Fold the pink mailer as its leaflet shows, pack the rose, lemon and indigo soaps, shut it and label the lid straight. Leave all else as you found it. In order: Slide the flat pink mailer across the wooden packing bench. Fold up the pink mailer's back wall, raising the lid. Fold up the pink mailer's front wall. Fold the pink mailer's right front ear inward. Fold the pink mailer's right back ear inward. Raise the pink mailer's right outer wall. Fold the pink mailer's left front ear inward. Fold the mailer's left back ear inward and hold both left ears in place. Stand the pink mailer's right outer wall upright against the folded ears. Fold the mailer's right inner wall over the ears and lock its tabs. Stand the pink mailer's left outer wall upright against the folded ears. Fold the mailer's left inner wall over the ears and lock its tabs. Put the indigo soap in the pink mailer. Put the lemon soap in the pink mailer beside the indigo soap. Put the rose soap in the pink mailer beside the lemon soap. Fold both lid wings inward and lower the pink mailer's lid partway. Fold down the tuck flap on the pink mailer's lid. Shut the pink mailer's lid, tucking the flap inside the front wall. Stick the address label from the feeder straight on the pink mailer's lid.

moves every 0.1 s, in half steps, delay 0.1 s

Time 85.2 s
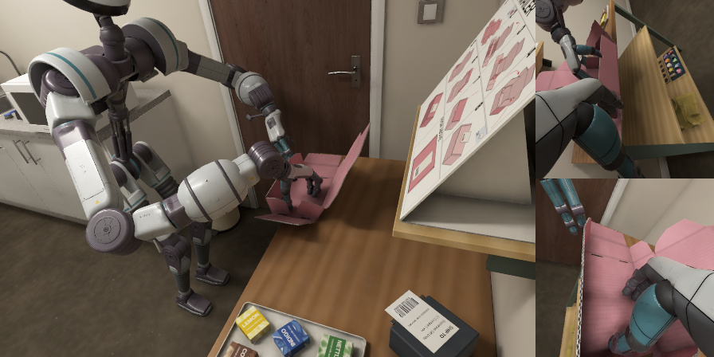C535 R496678469500600500580500560077t521509654i530606654m506606654e374639410 L494676541551586500504498600119t521514652i530370654m506370654e433633673

L558498453501508510500
Rt501503500i500501500 L555500449503514518500
Rm500501501 L549500448504518525500
Rt501503500 L541500443503518530500
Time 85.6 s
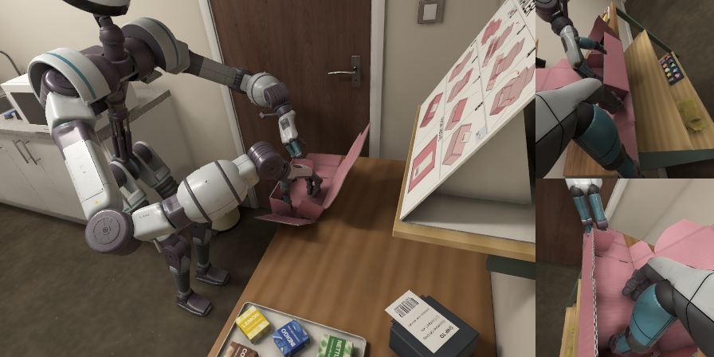C535 R496678469500600501580499559077t521509653i530606655m506606655e373639409 L504676532543590498511497599119t521514652i530370654m506370654e443637662

L530500441503516530500m499499500
L518502446505514531500
Rt501504500 L508502454507512532500m500498500
L494502459509510533500m500499500
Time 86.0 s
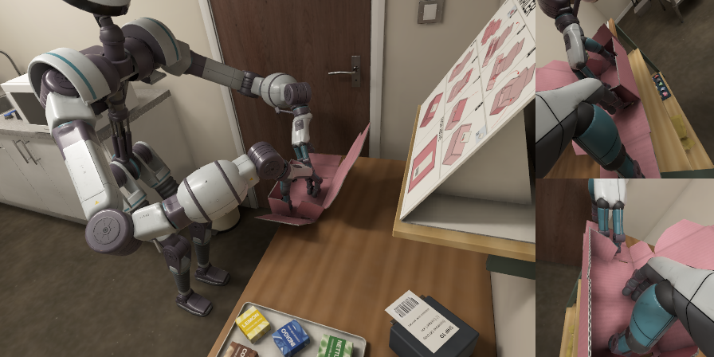C535 R496678469501600501580499560077t521509653i530606655m506606655e373639409 L509676521522597497523498597119t521514652i530371654m505370654e455638646

L477502461508506530500
L459502467506502522500
L453502477505500512500m501501500
Rt501505501 L469504489501500505500i500498499
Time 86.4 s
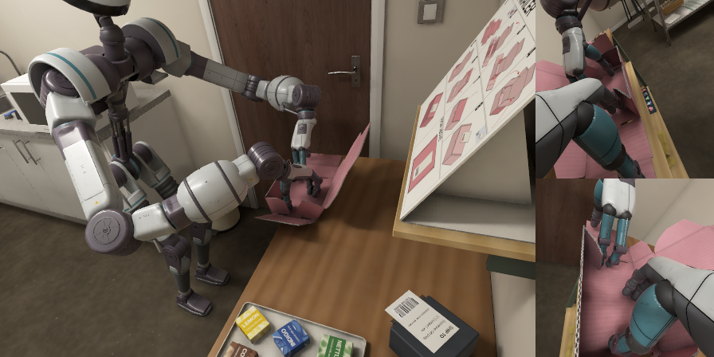C535 R496678469501600501580499560077t521509653i530606655m506606654e373639409 L502676514504600501527498596119t521514652i530371654m505369655e460639635

L491504495501500503500
hold
Rm500501501
Ri500501499 L504502500i501495499
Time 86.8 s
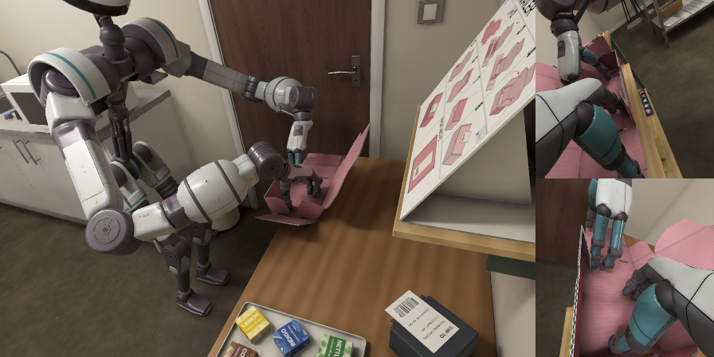C535 R496678469500600500580499560077t521509653i530606655m506606655e373639409 L499676513503600502527497596119t521514652i529373654m506370654e460640634

hold
Li501495498
Ri500499500
hold
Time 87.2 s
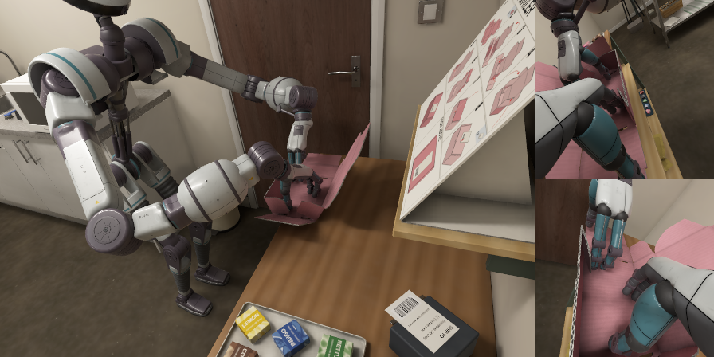C535 R496678469500600500580500560077t521509653i530607654m506606654e373639409 L499676514503600502527498596119t521514652i530368653m506370654e460640634

Rt501505500 Li500499500
Li500500501
hold
Li500501501
Rt501506500 Li500501501
Rm499501501 L505504499i500502501
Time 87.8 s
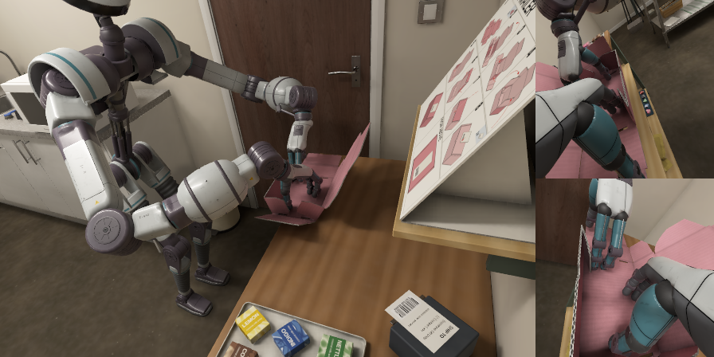C535 R496678469500600500580500560077t521509653i530606654m506606654e373639409 L499676514503600502527498596119t521514652i530368652m506370654e460640634

L505506499
Li500502500
Rm500501501 L504504498
hold
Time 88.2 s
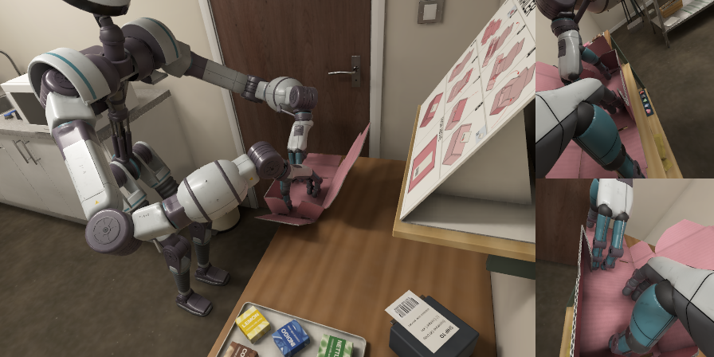C535 R496678469500600500580499560077t521509653i530606654m505606654e373639409 L499676514503600502527498596119t521514652i530370653m506370654e460640634

Li501502501
Li500505502
L525502508499500495500i500506502
L554502522497500489500
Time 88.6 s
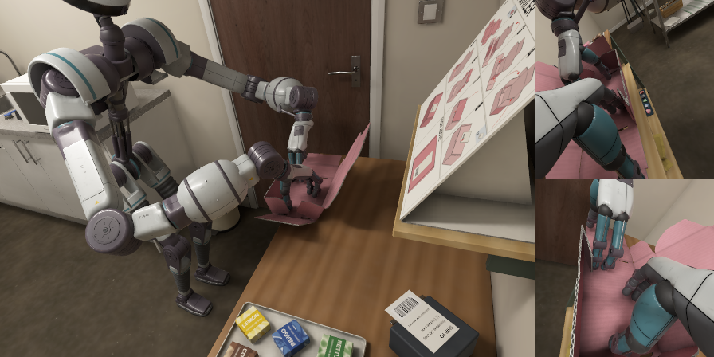C535 R496678469500600500580500560077t521509653i530606654m506607654e373639409 L499676513503600502527498596119t521514652i530372654m506370654e460640634

L560504535495498481500i500503501
L540504538493494473500i500497500
Rt501506501 L516504544492490465500i500494499
L500500547492486463500i500494498
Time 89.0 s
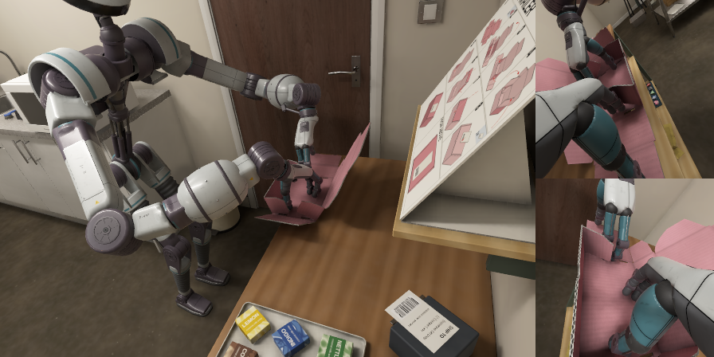C535 R496678469500600500580500560077t521509653i530606654m506606654e373639409 L509677519516599499525497597119t521514652i530376655m506370654e458638640

Rt501507501i500501501 L484504555492484465500i500496499
R501530498502500501500 L469504561495482469500
L488502551498482487500i500497499
Ri500501500 L526500531500486512500
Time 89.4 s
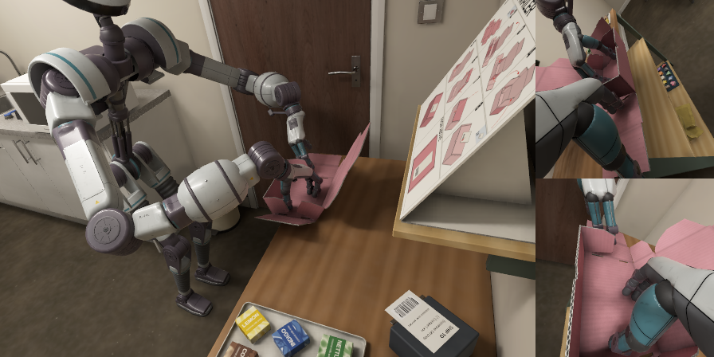C535 R496678469500600500580500560076t521510654i530606655m506606654e374639409 L507676530539592497513497599119t521514652i530371654m506370654e447636658

Rt501504500 L558500516499488530500
Ri500498500m500498500 L565500512500488535500
Rt500508500i500496500m500497500 L565500512500488535500
Rt500511500i500495500m500497500 L565498512500488535500
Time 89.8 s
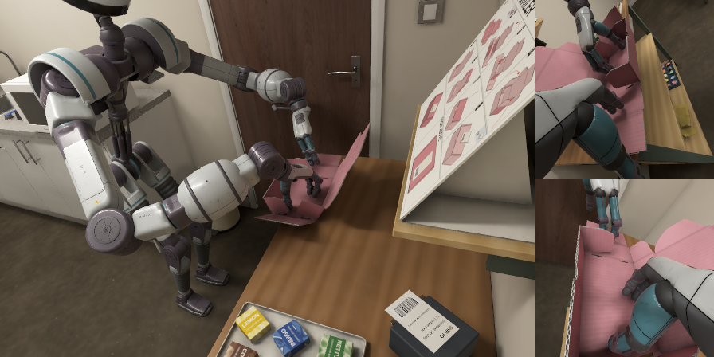C535 R496678469500600501580500560076t522509654i530605655m506606654e374639410 L514676536526597500504499600119t521514652i530370653m506370654e449634658

Rt500509500i500496500 L568500510500488535500
Rt500508500i500497500m500498500 L574500504501488533500
Rt500507500 L583502493501490533500
Rt500506500i500498500m500499500 L593502480501490531500
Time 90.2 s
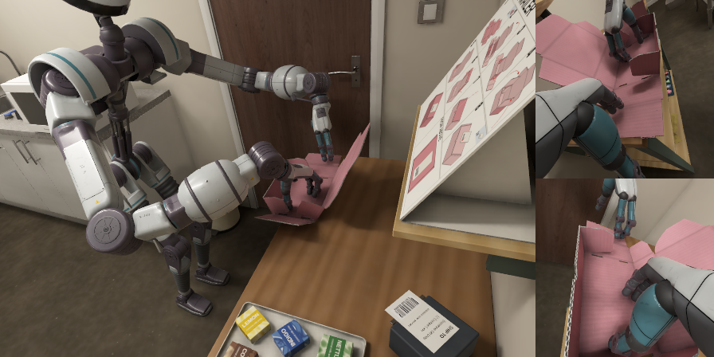C535 R496678469500600501580500560076t521509654i530605655m506605654e374639410 L526675538502600501495499600119t521514652i530370653m506370654e457633648

Rt500505500i500499500 L593502460500492528500
Rt500504500m500500501 L584504440499494525500
L559506419500496528500
Rt500504500i500501500m500501500 L531510404498500531500
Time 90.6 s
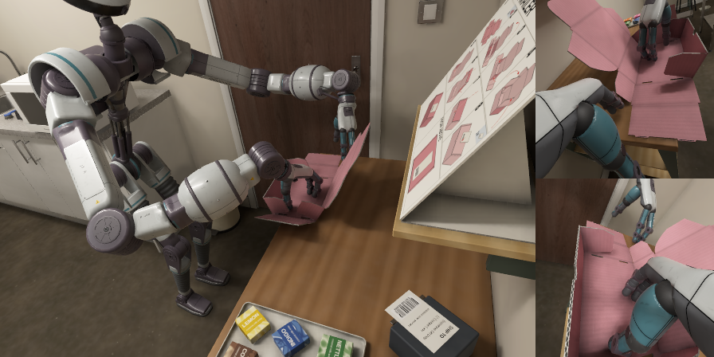C535 R496678469500600501580500560076t521508653i530604654m506605654e374639410 L543675532481598500490498599119t521514652i530370653m506370654e469632627

Rt500503500 L500508437498502522500
L478506494
R497530498 L465504535502502501500
L456504539500506500500
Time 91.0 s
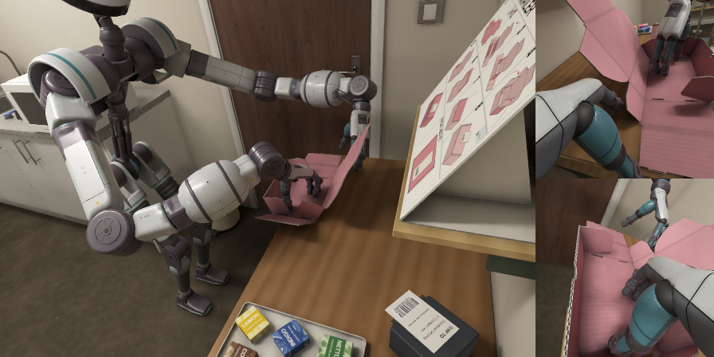C535 R496678469500600501580500560077t522509653i530605654m506606654e374639410 L544675520465594499491497600119t521514652i530370653m506370654e474630611

L451504524499508502500
L446506513501510503500
L446504496501512503500i501500500
L450504482501516503500
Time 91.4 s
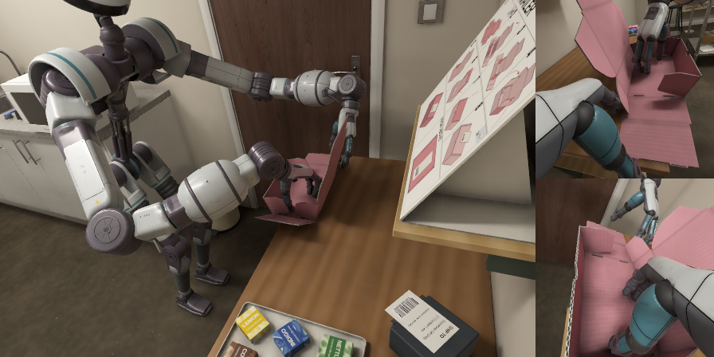C535 R496678469500600501580500560077t521509653i530605654m506606654e374639410 L534675526465594501496498600119t521514652i529370653m506370654e469634621

L455504469501524503500
L463506460501532503500
L468502456499534497500
L466502459499530490500
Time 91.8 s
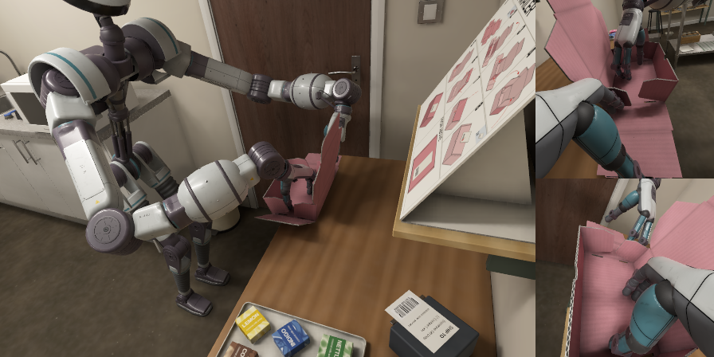C535 R496678469500600501580500560077t521509653i530605654m506606654e374639410 L524675522465594506511498599119t521514652i530371654m506370654e469636618

L470504457496522484500
L481504449495512481500m500498500e502504489
Re494502499 L501504443496504484500
L519504444499502490500
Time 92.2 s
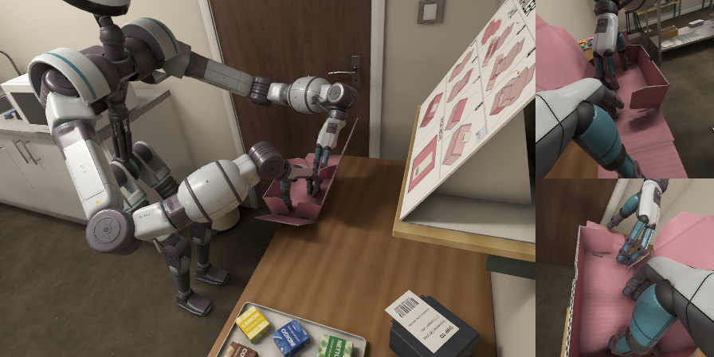C535 R496678469500600501580500560077t521509653i530605654m506606654e374639410 L518676513476597509527498596119t521514652i530370653m506371655e470636614

L522504459m499498499
hold
hold
L504502500498498499500
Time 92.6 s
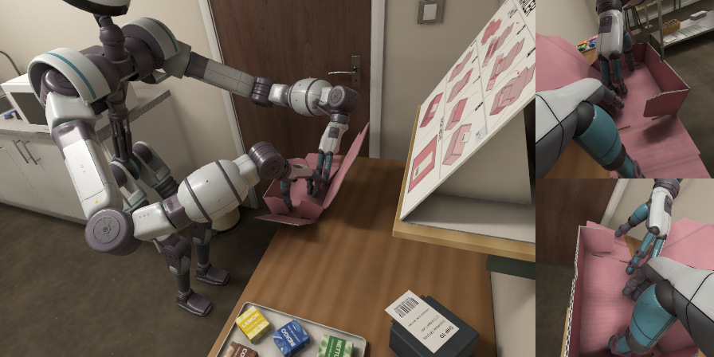C535 R496678469500600501580500560077t521509653i530605654m506606654e374638409 L521676505481598509528497596119t521514652i530370653m506369654e472635607

hold
L504504498
Lm500501500
hold
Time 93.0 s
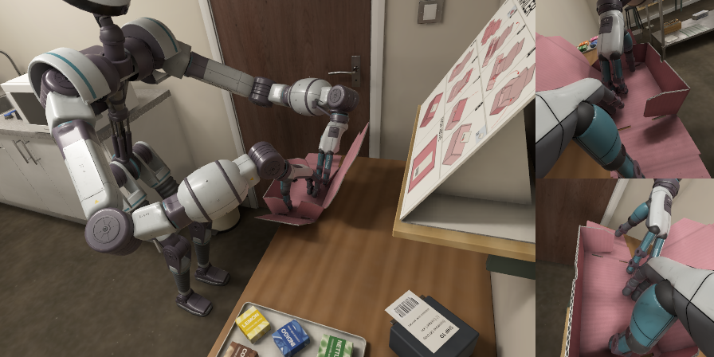C535 R496678469500600501580500560077t521509653i530605654m506606654e374638409 L521676505481598508527498596119t521514652i530370653m506369654e471635608

L503504499
hold
hold
L502460504t500501499i500499499m500499500
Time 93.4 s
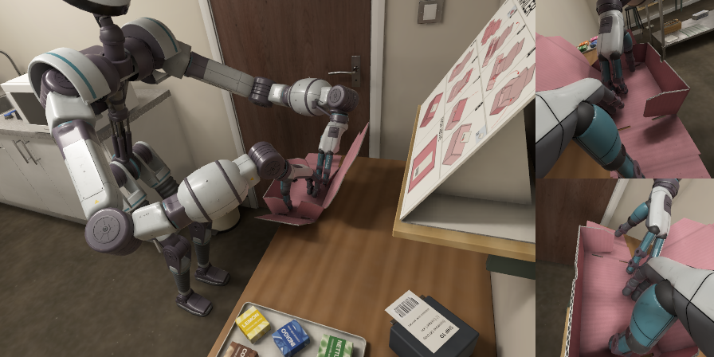C535 R496678469500600501580500560077t521509653i530605654m506606654e374638409 L521676505481598508527498596119t521514652i530370653m506369654e471635608

L501418510500498500500t500506497i500495497m500495498
L494402510499488495500t500508495i500492495m499491495
L482426508498476492500t500507496i500493496m500492495
L477452507496466491500m500496498
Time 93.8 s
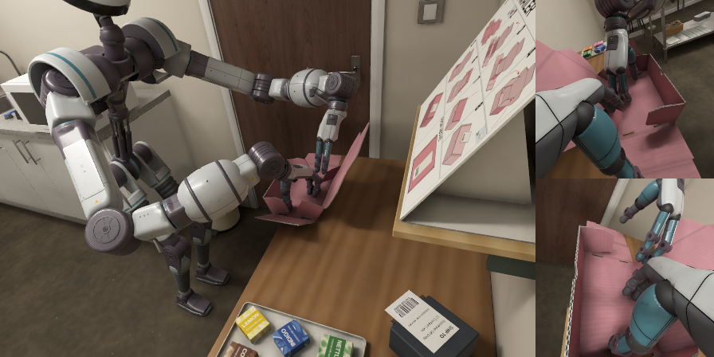C535 R496678469500600501580500560077t521509653i530605654m506606654e374638409 L520663507482598507524498597119t521518649i530366651m506365652e473632612

L476472505494464490500
L476486502494462490500m500501501
L477488500494462490500
L479492500494464490500
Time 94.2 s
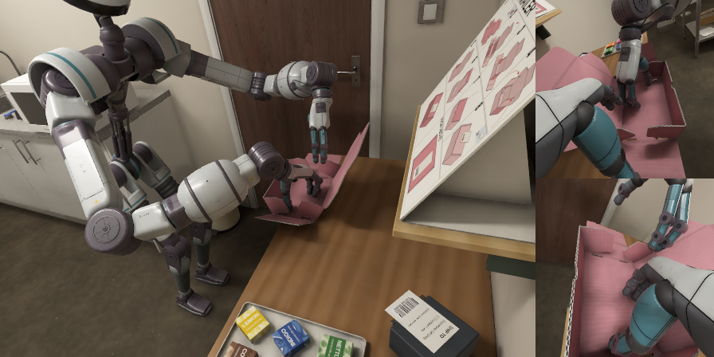C535 R496678469500600501580500560077t521509653i530605654m506606654e374638409 L515655507490599500499499600119t521522647i530362649m506361650e469634623

L482494499496464491500
L485498498498462492500
L489500496498462492500
L491504495499462495500
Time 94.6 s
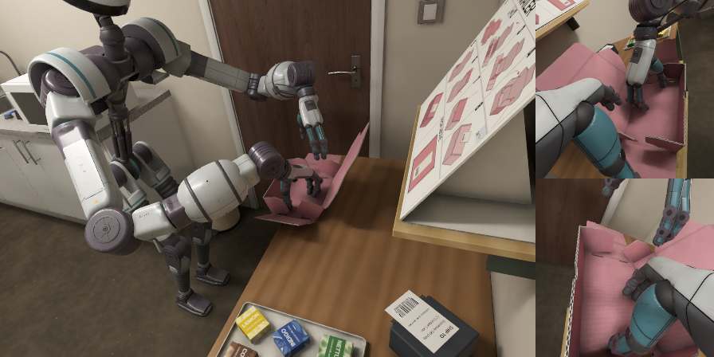C535 R496678469500600501580500560077t521509653i530605654m506606654e374638409 L510653507497600496473503596119t521522647i530362649m506362650e464637631

L497504494499462497500
L500506493501462498500
L503506490501462498500
L506510490503462499500
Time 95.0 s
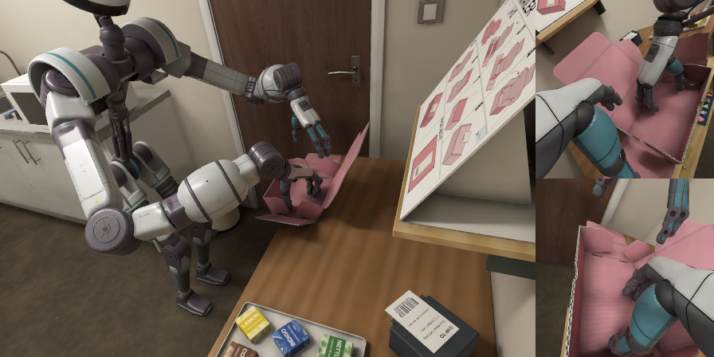C535 R496678469500600501580500560077t521509653i530605654m506606654e374638409 L509653506501600495448505585119t521522647i530362649m506362650e461641631

L510512492503462502500
L511512490503460502500e502514469
L512512491503460502500
L513512489503462502500
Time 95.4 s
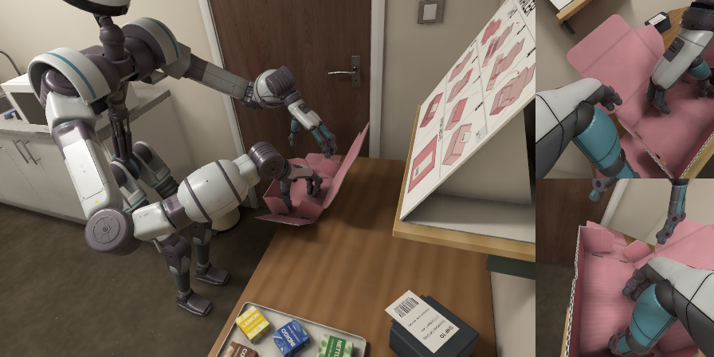C535 R496678469500600501580500560077t521509653i530605654m506606654e374638409 L510654505501600497426503567119t521522647i530362649m506362650e460644625

L513514489503462502500
L512514488503462502500
L511514490503464502500
L509510493503478502500
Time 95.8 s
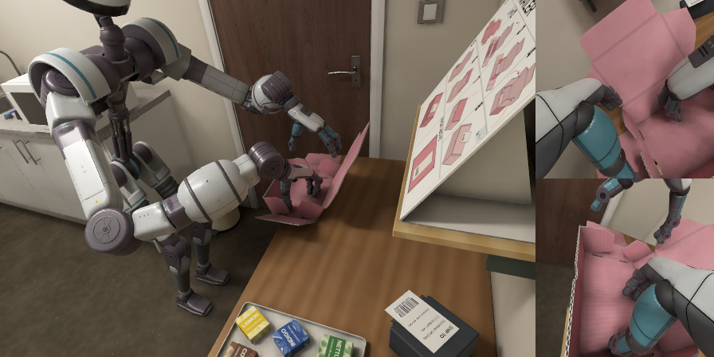C535 R496678469500600501580500560077t521509653i530605654m506606654e374638409 L512656503500600499411501545119t521522647i530362649m506362650e460648617

hold
hold
hold
L504518500502498501500
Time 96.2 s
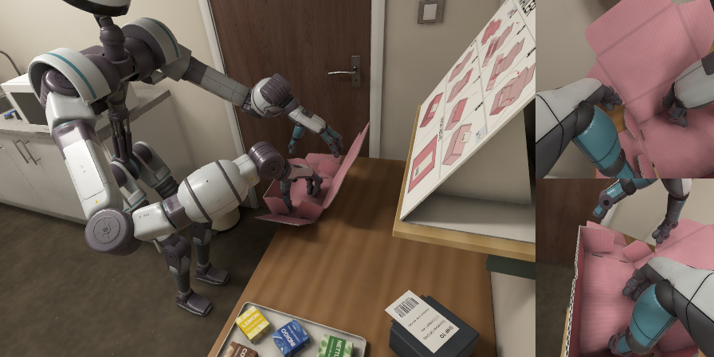C535 R496678469500600501580500560077t521509653i530605654m506606654e374638409 L513657503500600500407500536119t521522647i530362649m506362650e460649613

L504532500
L504538500
L504530500
L503518499
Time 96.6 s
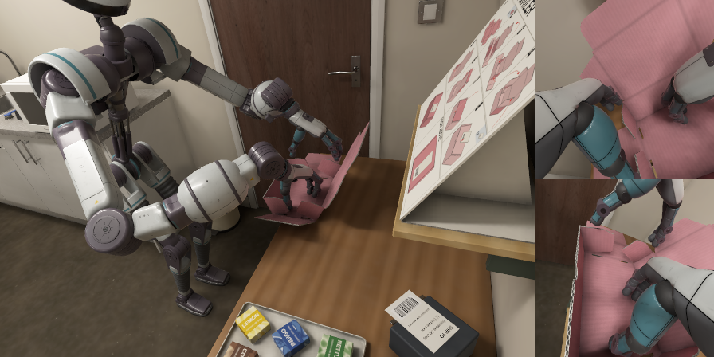C535 R496678469500600501580500560077t521509653i530605654m506606654e374638409 L513661503499600500406499535119t521522647i530362649m506362650e458650614

hold
hold
hold
Lt500497502i500502502m500504502
L501506498t500493504i500506504m500508504
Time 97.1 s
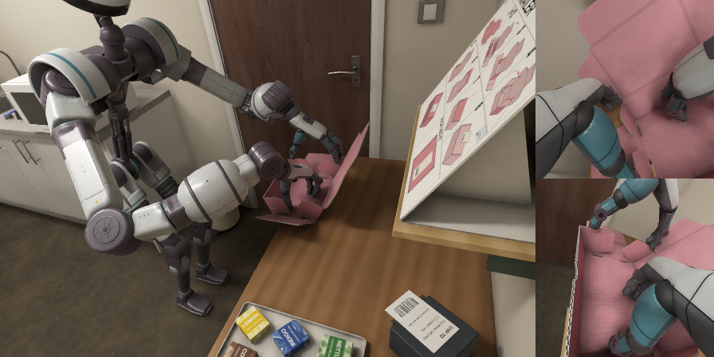C535 R496678469500600501580500560077t521509653i530605654m506606654e374638409 L513663503499600501406499535119t521522647i530362649m506362650e458651614

L501506498499498497500t500490505i500509505m500510504
Lt501488505i500512504m500511502
L503510499500498500500t501488504i500513503m500511501
L502512501500498500500t501488502i500512501m500511500
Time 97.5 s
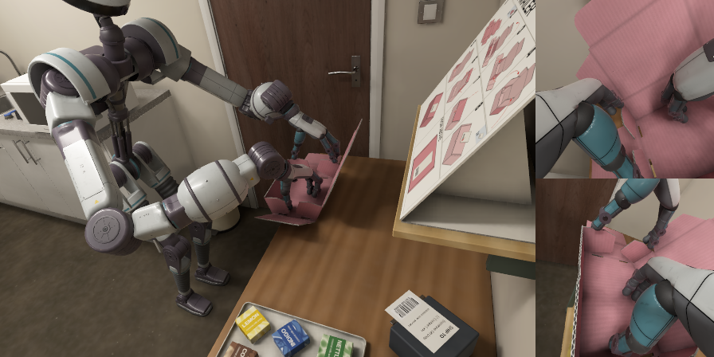C535 R496678469500600501580500560077t521509653i530606654m506606654e374638409 L513662503500600500406500534119t520514651i530371653m506374654e458651614

Li500508501m500511500
L500512500i500508501m500511500
L501512498501498498500t500495500i500510501m500511500
Lt501492501i500513501m500510500
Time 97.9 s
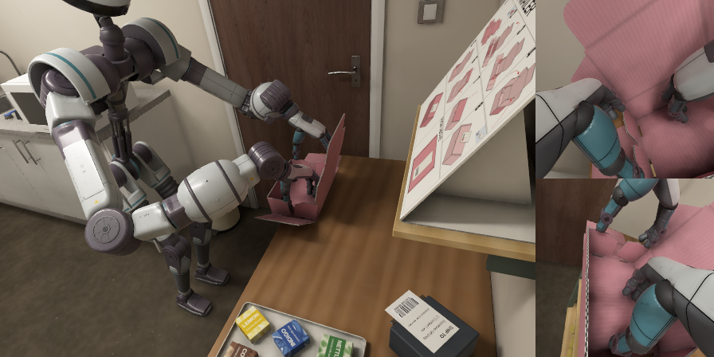C535 R496678469500600501580500560077t521509653i530606654m506606654e374639409 L512662504500600500406500533101t521505653i530380654m506388654e457651614

L500514500500498500500t501489501i500513500m500505500
Lt501488501i500513500m500503500
L500514500502498501500t501487500i500506500
Lt501495500i500506500
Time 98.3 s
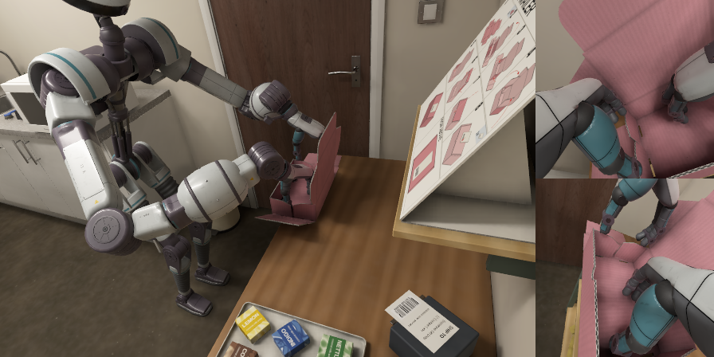C535 R496678469500600501580500560077t521509653i530606654m506606654e374639409 L512662504501600499405501532082t521496653i530391654m506396654e457651614

L503514499502498501500t500496500i500505500
L502514501t501500500i500502500
L500512500500498500500t500496500i500504501m500501500
L500514500t501492500i500506501m500503500
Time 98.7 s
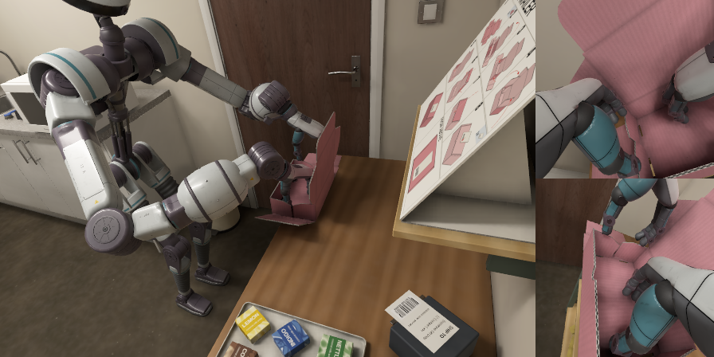C535 R496678469500600501580500560077t521509653i530606654m506606654e374639409 L512662504501600500405501531077t521491653i530392654m506397654e457652614

L503516499t501490500i500508500
L503518499t501490500i500508500
L503522499t501489500i500507500
L504524498t501492500i500504500
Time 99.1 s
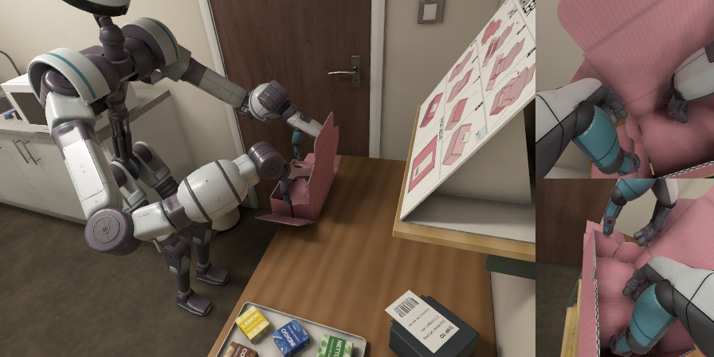C535 R496678469500600501580500560077t521509653i530606654m506606654e374639409 L511662504501600499405501530067t521486653i530398655m506400654e457652614

L505524499502500501500t501496500i500502500m500499500
Lt501499500i500501500
Lt501500500m500498500
Li500499500
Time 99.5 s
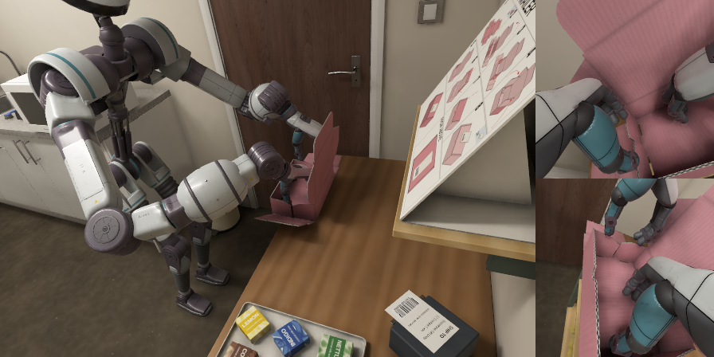C535 R496678469500600501580500560077t521509653i530606654m505606654e374639409 L511662504501600499405501530065t521484653i530400654m506400655e457652614

R501522498t501501500 Lt501501500
R501484498t501493500i500508500m500508500 Lm500498500
R501438498t501477497i500523497m500518499 Li500498500
R504394498t501473495i500531493m500525497
R501384498501502498500t500475493i500524493m500524495 Lt501500501
